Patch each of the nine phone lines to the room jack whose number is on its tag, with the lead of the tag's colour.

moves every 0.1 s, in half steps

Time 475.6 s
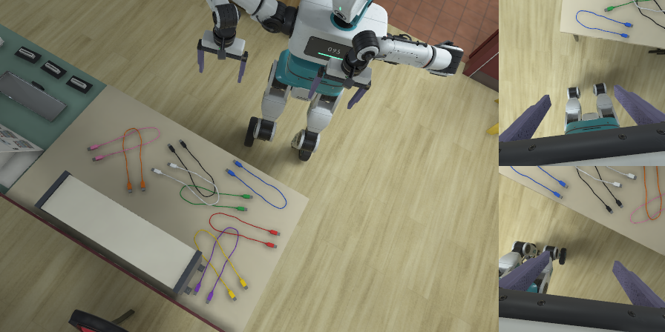C567 R507746436500600500403500522128e488700505 L600731406500600500402500522128e672681415

R500500500500500500460 L500500500500500500460
R513496503505508495460 L515508492498502500460
R531492507512520489460 L537518482496506501460
R554484509522534480500 L564532469490510502500
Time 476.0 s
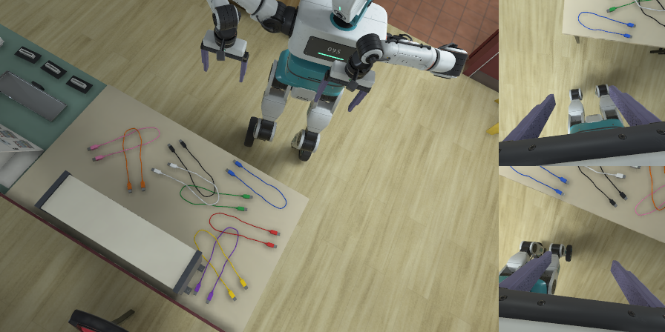C567 R512745437506600506405504532109e489698504 L605734403500600498403500525098e676682414

R575478510530546472460 L586544457486514503460
R587474511533554467460 L599550450483520506460e617536497
R592472512535558466460 L603550449481524507460e626544507
R594468511535558466465 L603550451479524507460e626556517
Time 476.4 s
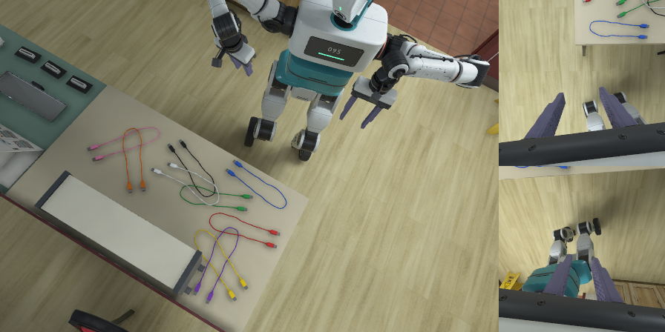C567 R531739439535591522429511569029e493690498 L626745393493599485408500540058e701690414

R593468507534558464500 L603552449480524509460e624570526
R592468505534560464500 L602552447480526509476e623582539
R590466504536560464500 L601550450480526511500e617588555
R587466503536558464500 L601550452480524511500
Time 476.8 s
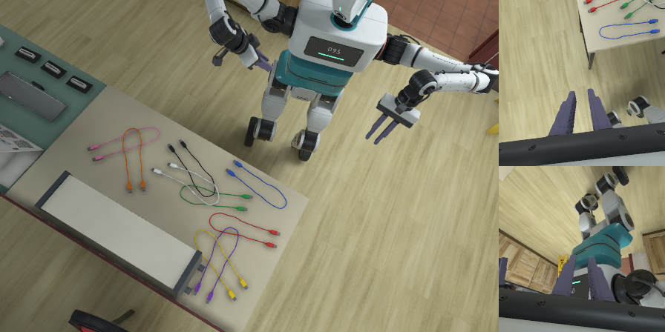C567 R550732440567572521468502595024e493690500 L648756382480594472418499557024e728708422

R582466498534558463500 L601550452482524511500
R569468489534558463500 L599550452485522512500
R555470480534556463500 L598548455486518512500
R536472470533556461500e481550546 L583540460489514507500
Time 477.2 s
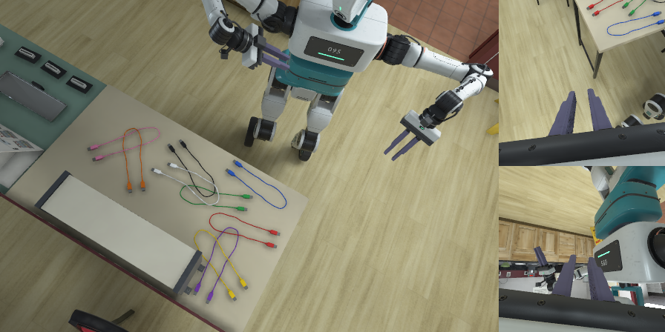C567 R565725437589546502509480598024e489698508 L670767372467588467428499569024e745727440

R519474460533556459500e480560551 L562530470493510504500
R498478451532556457500e483564548 L535518483494506501500
R481480441530554457500e491552546 L515506494
R459482430528554456500e501530543 L504500499
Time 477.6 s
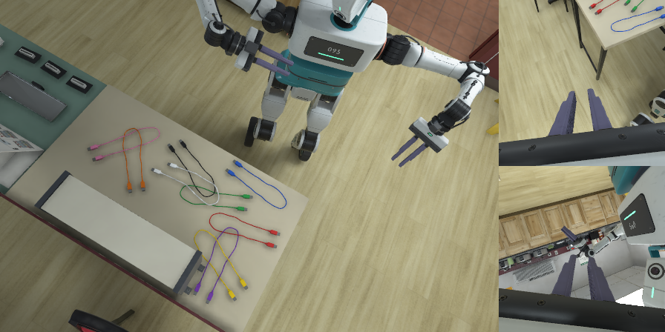C567 R563720426594519471535451580024e486710518 L676770369464586465431500572024e748732447

R441486420527554454500e507510537
R420492413526554454500
R406496406526554454500
R397496404524552455500
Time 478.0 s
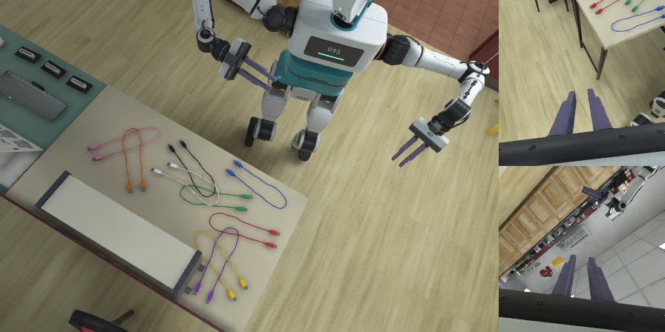C567 R545718406578497437539424551024e487713523 L676770369464587465431501572024e748732447

R393500405524550455500
R395504411526552454500
R401510420527552454500
R416516437528548458500
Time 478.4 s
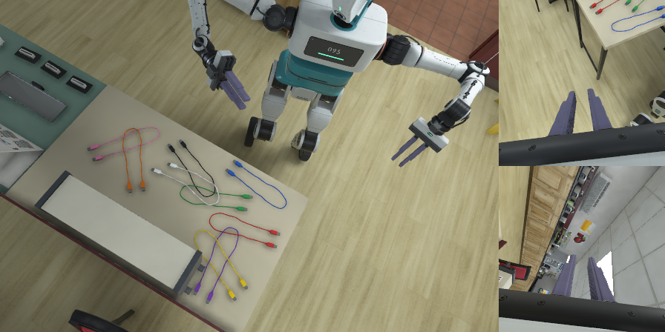C567 R523720388546491412523405522024e485719522 L676770369464587465431501572024e748732447

R430520454529542462500
R442524467528538464500
R458524480525530469500
R474522488523522476500
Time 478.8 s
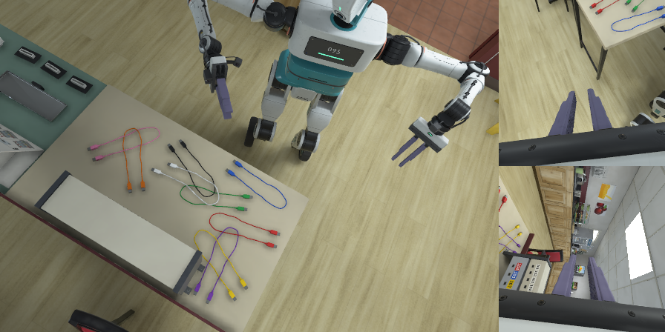C567 R512725382522501402500400499024e483727522 L676770369464587465431501572024e748732447

R478520493519520479500
R476520496519520479500
R475532500526524471500
R475550508537530460500
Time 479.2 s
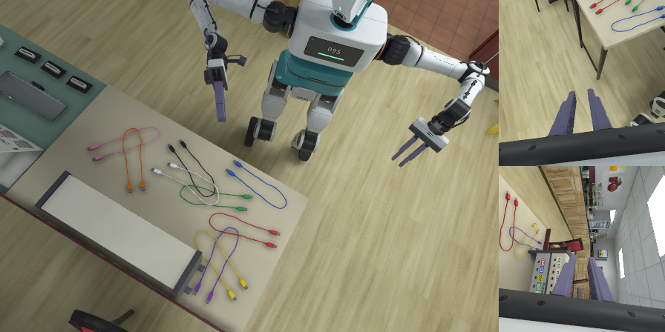C567 R507732382507517402478404482024e482729520 L676770369464587465431501572024e748732447

R483562521546532453500
R492570535550532452500
R499574544552530452500
R506576548551528450500
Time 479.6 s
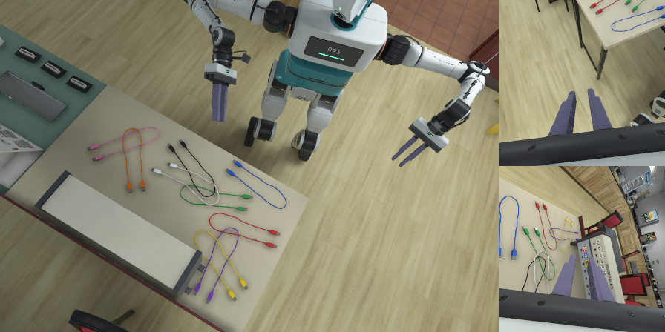C567 R506747389498551414440431460024e481731516 L676770369464587465431501572024e748732447

R509576551551528450500
R509574553551528450500
R511570553549528450500
R513566550548526453500
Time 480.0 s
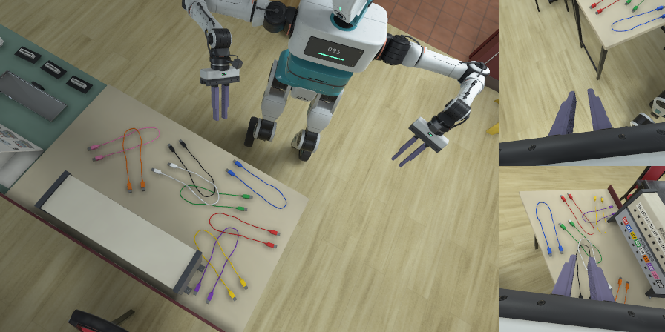C567 R509762401507578438412475458024e480733510 L676770369464587465431501572024e748732447

R513556542540522461500
R510542532530516472500
R505524519518510483500
R500510508509504494500
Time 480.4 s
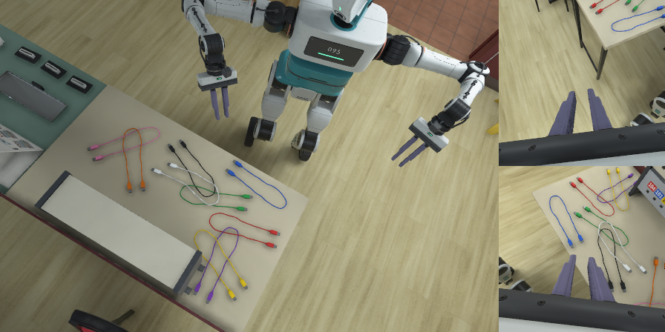C567 R510770407517586453406500466024e480735508 L676770369464587465431501572024e748732447

hold
hold
hold
B500500498
B500500492
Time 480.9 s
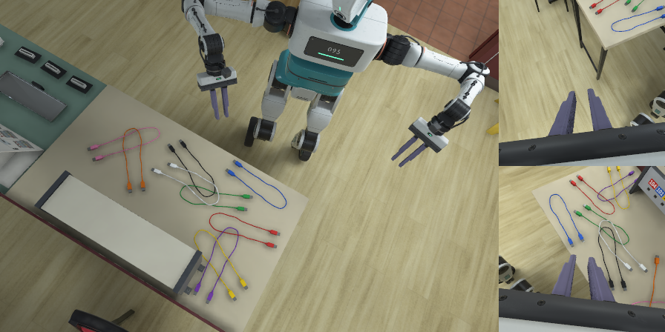C567 R510770407517587453406500466024e480735507 L676770368464587465431501572024e748732447

B500500484
B500500477
L498500499 B500500469
B500500462
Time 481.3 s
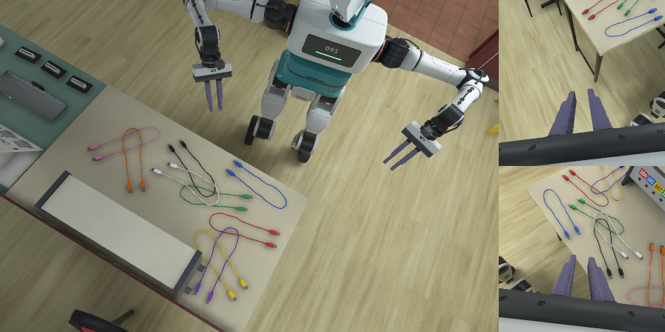C567 R503770416513587452404500474024e481735517 L665770364461587468437501578024e744732438

L498500500 B500500455
R499500502 B500500448
B500500442
B500500437
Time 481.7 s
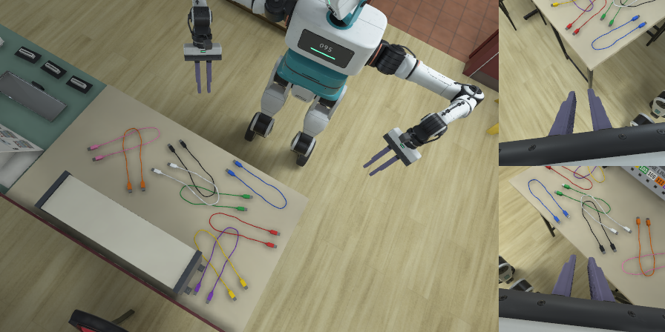C567 R491770436505587450401500490024e485735538 L643770358457587475450501587024e733732419

B500500433
L498500500 B500500428
B500500424
B500500421
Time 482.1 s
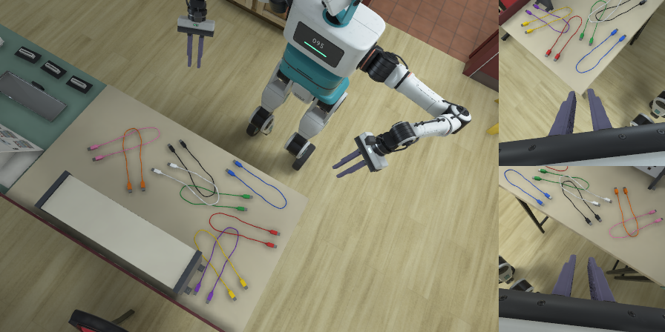C567 R481770466494587450401500512024e497735566 L611770357452587485471500596024e714732396

B500500420
R500500502 B500500418
B500500417
B500500417
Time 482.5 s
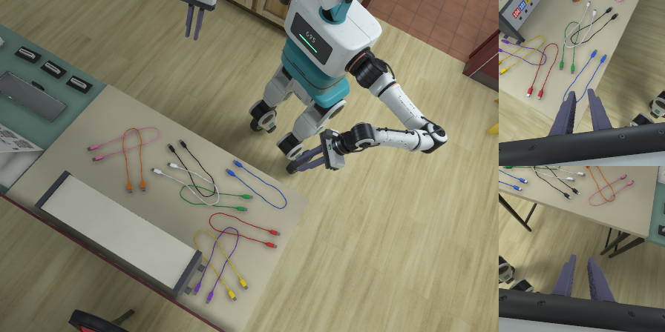C567 R478770501482587454407500536024e518735594 L576770363450587497496500600024e686732376

B500500418
B500500420
B500500422
B500500425
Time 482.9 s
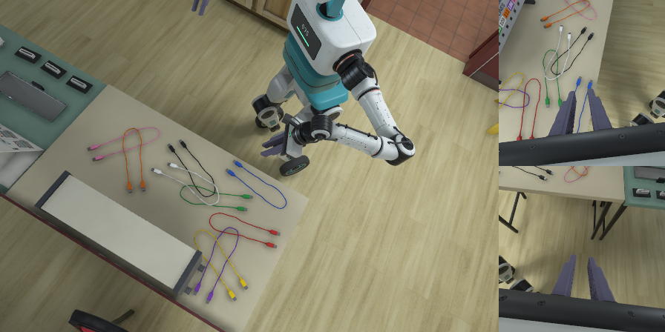C567 R483770535471587459418500558024e545735615 L545770377451587509520500598024e654732363

B500500428
B500500433
B500500438
R500500498 L500500498 B500500443
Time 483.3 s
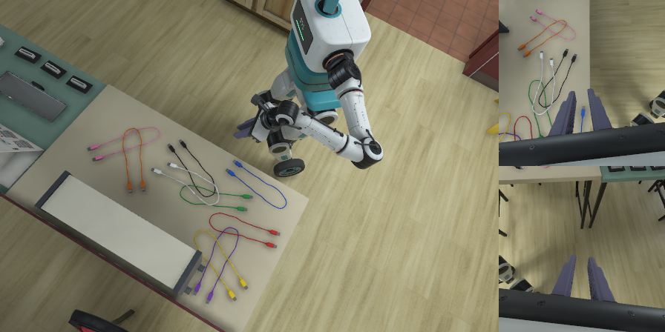C567 R493770561463587466431500573024e571735628 L523770394454587519539500592024e626732358

B500500449
B500500456
L502500500 B500500463
B500500470
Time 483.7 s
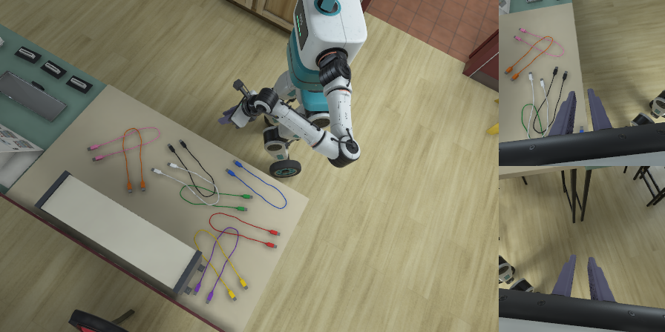C567 R502770577459587471441500581024e589735633 L510770407457587525550501586024e606732359

R500500498 B500500477
R498500499 L500500498 B500500485
R498500499 L501500498 B500500493
B503500502
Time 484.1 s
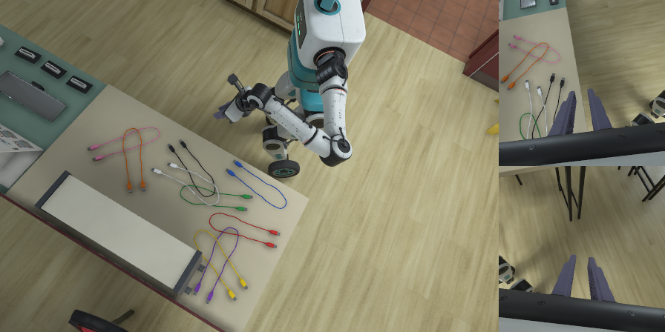C567 R505770581458587472445500583024e596735634 L507770411458587526554501584024e600732359

B509500511
B517500521
R498502499 L498502499 B525501531
B532501540
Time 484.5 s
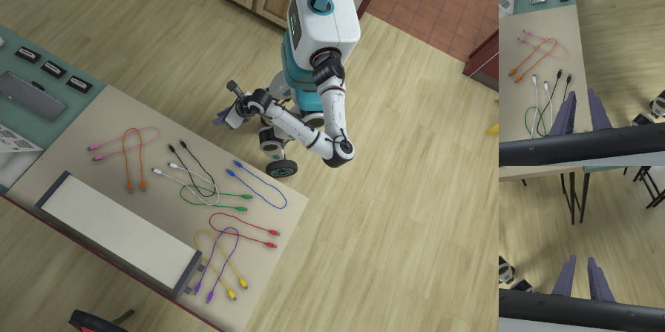C567 R491770572460587469439500579024e581735633 L506770402456587523547501588024e601732358

R497500497 B539502548
L500500498 B545502556
B551503563
B555503569
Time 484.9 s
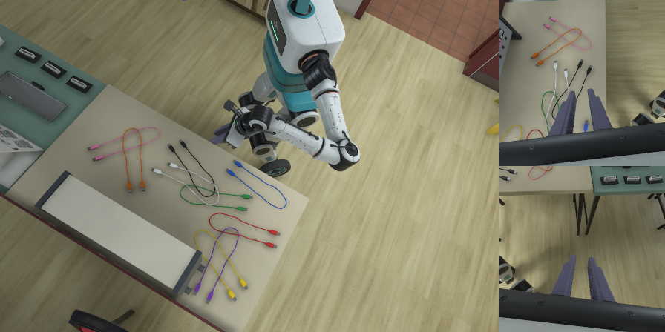C567 R459770546467587463426500567024e539735622 L504770382452587515531501595024e606732356

R500500498 B559504573
B562505576
R500500498 B563505579
L501502498 B564505580
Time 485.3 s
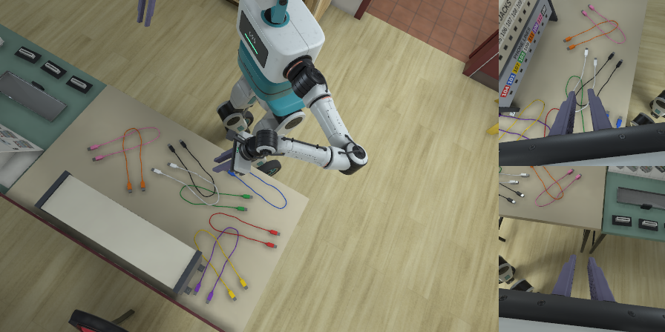C567 R425770504476587456412500547024e486736597 L507770354450587503508501600024e612732353

B564505580
B563504578
B560504575
B557504571
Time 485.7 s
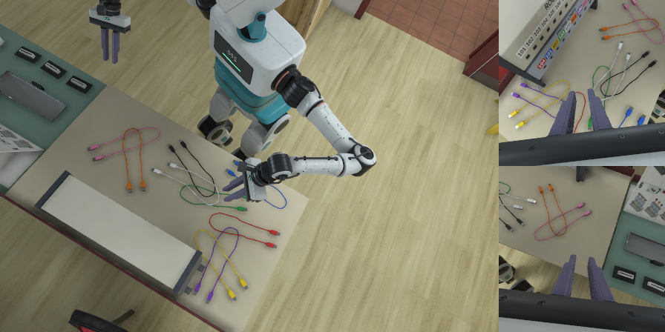C567 R402770455487587452403500526024e438736560 L516770329451587492484501599024e619732352

B553504566
L500500500 B548503560
B542502553
B536501545
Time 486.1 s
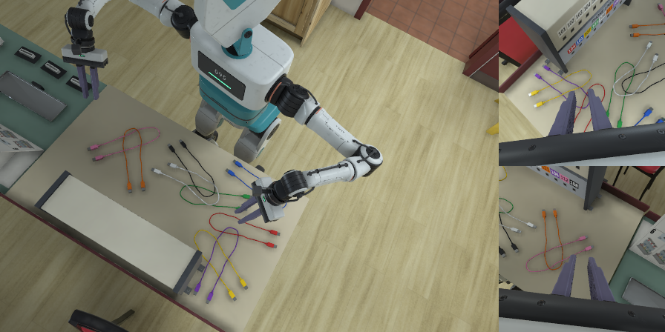C567 R392770415496587451400500508024e409736523 L527770311453587483467500594024e625732353

B529501536
R501500504 L498500500 B521501527
B513500517
R499498504 L499498502 B506500507
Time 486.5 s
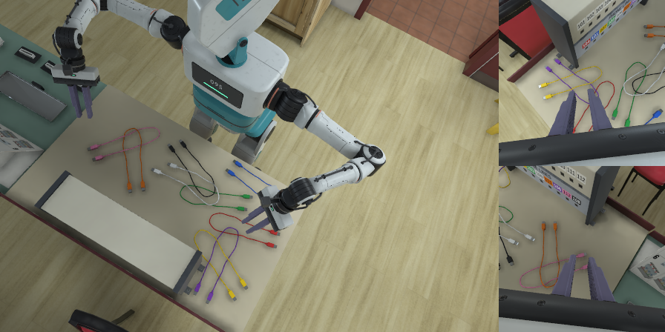C567 R391770399499587451400500501024e398735504 L532770305454587480461500592024e627732353

hold
hold
hold
hold
hold
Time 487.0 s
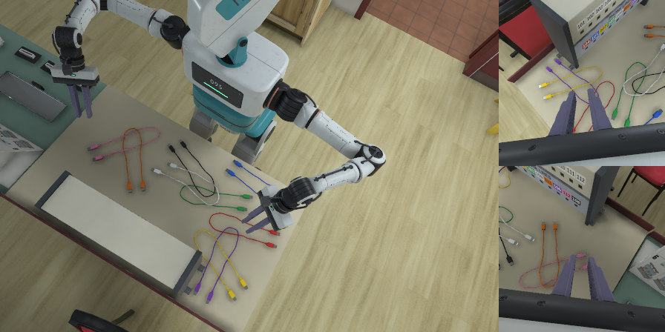C567 R391770400499587450400500501024e398735504 L532770305454587480461501592024e627732353

R516514483
R536530464
R557548446500498500500
R570558435
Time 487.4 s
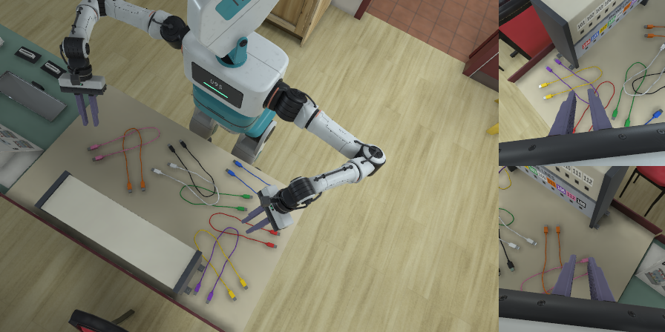C567 R398776393499587450400500501024e395739498 L532770305454587480461501592024e627732353

R576564427500498500500
R578564425500496500500
R578566425
R578566426498498500500
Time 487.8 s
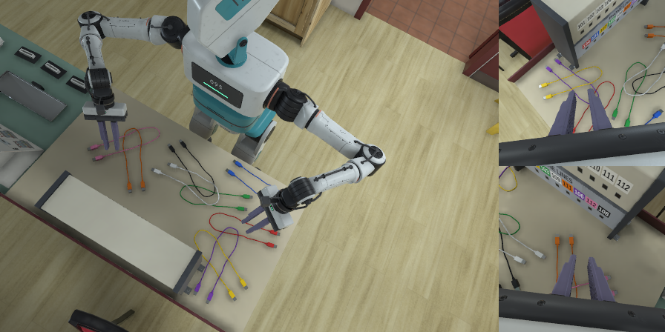C567 R414790376500587451400500499024e391751479 L532770305454587480461501592024e627732353

R578566426498498499500e508550409
R576568427e516550409
R566574436500498500500e522550422
R553580449
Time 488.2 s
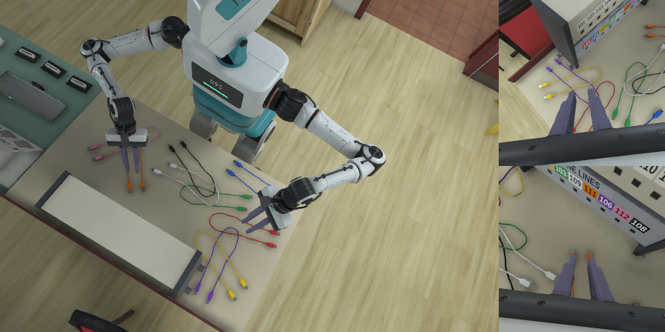C567 R431806361501587451400500497024e394762459 L532770305454587480461501592024e627732353

R530572472498498500500
R508558492
R499534502
hold
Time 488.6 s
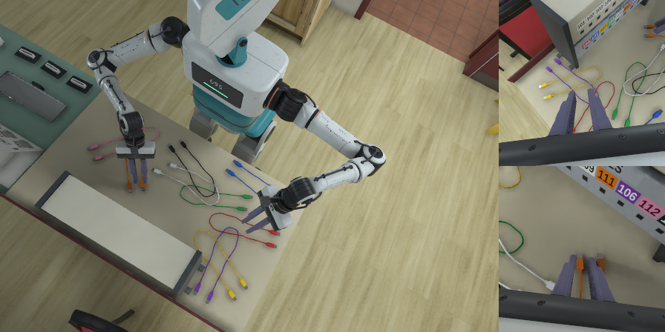C567 R435818357502587450400500497024e398768456 L532770305454587480461501592024e627732353

R498500500
hold
hold
hold
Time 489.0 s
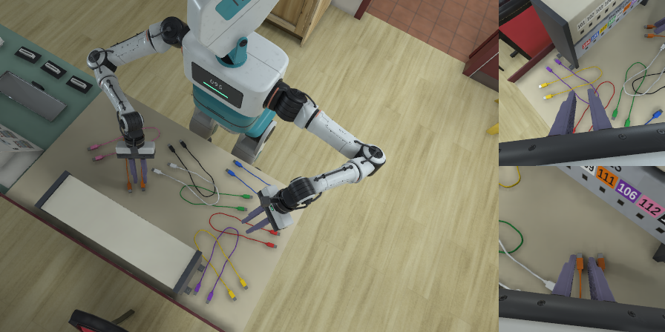C567 R435818357502586450400500496024e398768457 L532770305454587480461501592024e627732353

R502514500500484500500
R502530500500470500500
R500544502500474500500
R502548501500486500500
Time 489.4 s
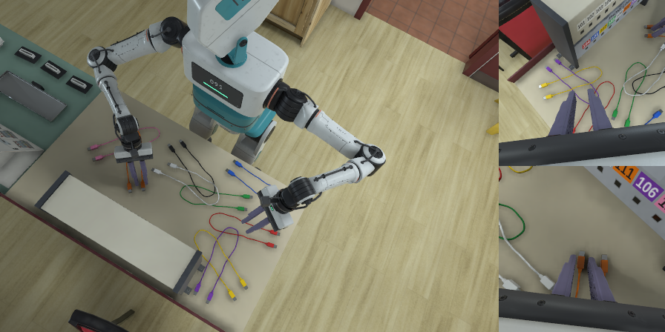C567 R435825358510587451402500480024e397769459 L532770305454587480461501592024e627732353

R500534500
R500512500500500500476
hold
hold
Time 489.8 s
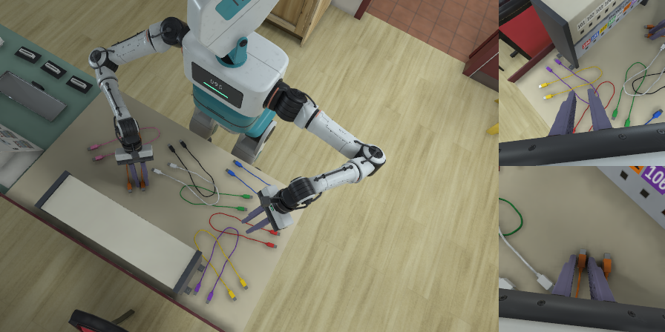C567 R435828357510587451402500479024e398770459 L532770305454587480461501592024e627732353

R500500500
hold
hold
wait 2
R500476498
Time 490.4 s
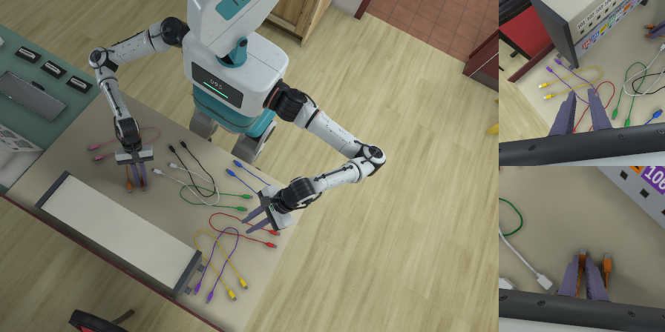C567 R435828357510587451402500480014e398770459 L532770305454587480461501592024e627732353

R501450496
R501424496500506500500
R500406492500514500500
R500394484500528500500e494464452
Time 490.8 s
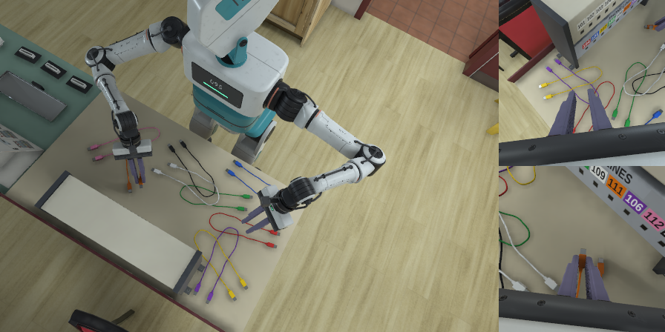C567 R435813356508586450401500485014e396765456 L532770305454587480461501592024e627732353

R505392470502542500500e504464425
R511404446502550500500e522468393
R516426424500554500500
R515472414500554502500
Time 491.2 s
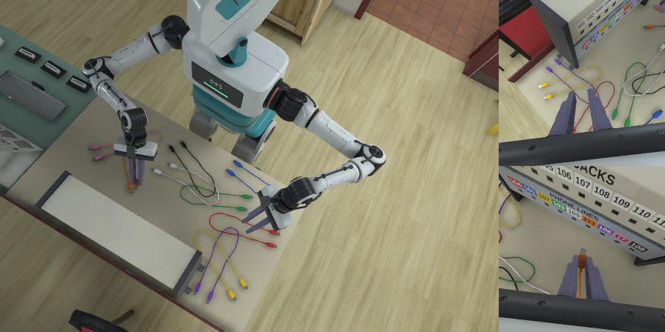C567 R437792345491587451402501520014e401758435 L532770305454587480461501592024e627732353

R512516417499550502500
R502554442498538500500
R490574469498526500500
R488572486498514500500
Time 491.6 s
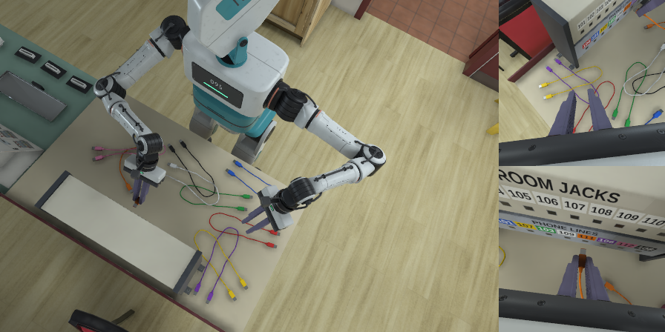C567 R438801332476587457412499548014e412761421 L532770305454587480461501592024e627732353

R494554491
R497530495
R498510499
hold
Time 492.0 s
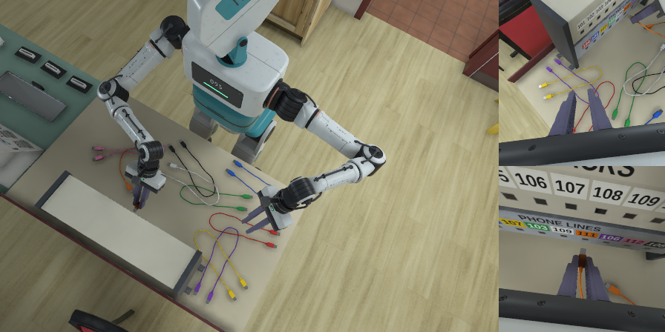C567 R437808331475587457413500550014e413765421 L532770305454587480461501592024e627732353

hold
R493498487
R486498477
R486498477
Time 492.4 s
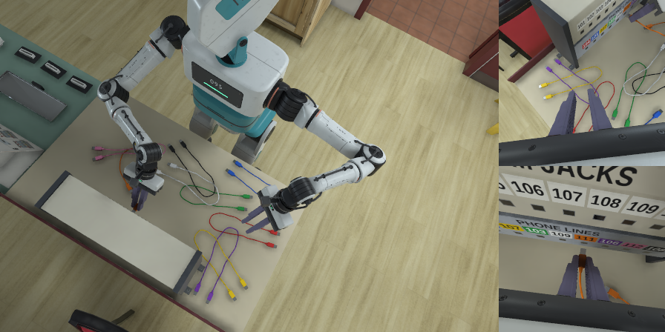C567 R435808329475587457413500550014e413764420 L532770305454587480461501592024e627732353

R489498482e500488492
R492498485
R493500487
hold
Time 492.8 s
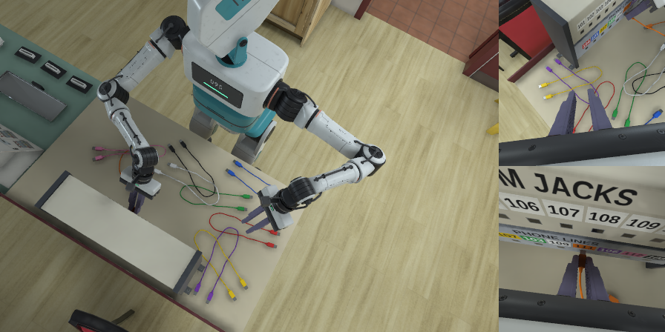C567 R433808325475587457413500549014e414762419 L532770305454587480461501592024e627732353

hold
hold
R493500489498502500500
R489500482
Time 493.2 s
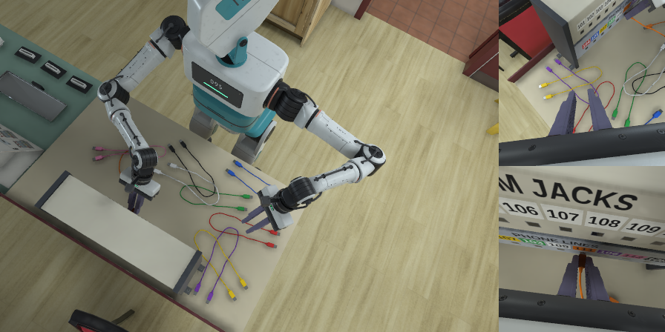C567 R433808324475587457413500550014e414762418 L532770305454587480461501592024e627732353

R486502479498500500500
R486502477496500501500
R487502481493500504500
R489502482491500504500
